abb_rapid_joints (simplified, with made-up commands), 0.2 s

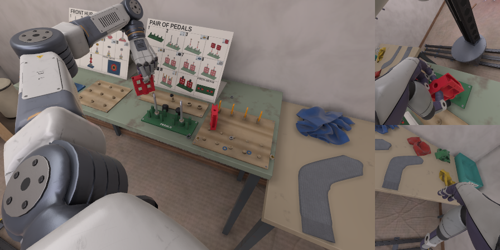R joints 62 101 -41 120 -89 72 -156, 425 -441 254, 0 0 -100, 100 0 0, 96, tips 15 -12 123, 21 106 124, 4 106 125, -13 107 122, -28 104 102. L joints 117 80 -118 58 126 -114 -121, 385 601 163, -1 -1 -100, 27 96 -1, 9, tips 18 -30 107, 18 -62 108, 7 -45 63, -10 -42 56, -22 -41 51. Torso joints 677. Base. Head 47 46. Camera 105 59 534, 47 51 -72, 74 -68 0
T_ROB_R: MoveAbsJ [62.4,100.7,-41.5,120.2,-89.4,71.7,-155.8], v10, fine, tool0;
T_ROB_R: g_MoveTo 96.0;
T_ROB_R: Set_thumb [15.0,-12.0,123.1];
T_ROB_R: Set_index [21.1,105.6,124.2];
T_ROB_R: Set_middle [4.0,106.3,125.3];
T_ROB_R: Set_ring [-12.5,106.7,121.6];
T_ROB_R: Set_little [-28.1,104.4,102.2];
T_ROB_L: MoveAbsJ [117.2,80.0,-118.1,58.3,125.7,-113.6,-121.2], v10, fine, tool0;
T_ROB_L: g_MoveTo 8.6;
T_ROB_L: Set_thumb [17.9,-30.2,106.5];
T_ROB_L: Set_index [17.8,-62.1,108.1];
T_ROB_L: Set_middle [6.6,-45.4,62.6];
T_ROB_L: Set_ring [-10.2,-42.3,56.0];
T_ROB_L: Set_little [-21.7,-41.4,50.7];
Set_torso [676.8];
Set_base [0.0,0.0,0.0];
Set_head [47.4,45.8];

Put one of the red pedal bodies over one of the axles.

T_ROB_R: MoveAbsJ [62.3,100.9,-41.9,120.3,-89.4,71.1,-156.0], v10, fine, tool0;
T_ROB_R: Set_thumb [14.9,-12.0,123.1];
T_ROB_L: MoveAbsJ [125.6,77.3,-127.0,60.3,128.3,-115.3,-122.6], v200, fine, tool0;
T_ROB_L: g_MoveTo 0.0;
T_ROB_L: Set_thumb [17.9,-34.5,104.0];
T_ROB_L: Set_index [18.8,-55.6,105.2];
T_ROB_L: Set_middle [6.6,-45.5,62.7];
T_ROB_L: Set_ring [-10.0,-41.7,56.2];
T_ROB_L: Set_little [-21.2,-41.0,50.8];
Set_torso [678.5];
Set_base [-0.1,0.1,0.0];
